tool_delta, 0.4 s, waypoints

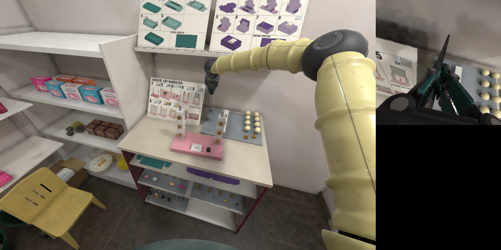R 161 434 907, 15 83 54, 95 3 -31, 4. Base. Camera 678, 0 63 78, 100 0 0

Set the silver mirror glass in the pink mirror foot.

R470499455487501520496 B500500500
